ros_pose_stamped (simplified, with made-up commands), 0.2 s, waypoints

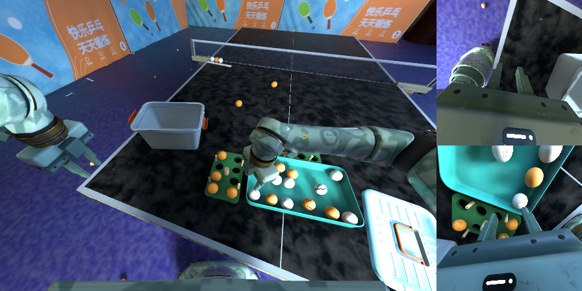R 401 -116 851, 0 0 -100, -92 -39 -1, 51. L 380 348 959, 0 0 -100, 97 -22 0, 30. Base. Head 0 50. Camera 172 0 1300, 64 0 -77, 0 -100 0
right_pose: {position: {x: 0.4006, y: -0.1162, z: 0.8510}, orientation: {x: -0.833, y: 0.554, z: -0.001, w: 0.003}}
right_gripper: {position: 0.0514}
left_pose: {position: {x: 0.3796, y: 0.3482, z: 0.9593}, orientation: {x: -0.782, y: -0.623, z: 0.001, w: 0.000}}
left_gripper: {position: 0.0299}
base: {forward: 0.0000, left: 0.0000, turn_left: 0.000}
head: {pan: 0.001, tilt: 0.872}

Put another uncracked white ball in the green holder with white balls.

right_pose: {position: {x: 0.4154, y: -0.1708, z: 0.8459}, orientation: {x: -0.808, y: 0.590, z: -0.001, w: 0.003}}
left_pose: {position: {x: 0.3794, y: 0.3482, z: 0.9594}, orientation: {x: -0.782, y: -0.624, z: 0.000, w: 0.000}}
base: {forward: 0.0001, left: -0.0001, turn_left: 0.000}
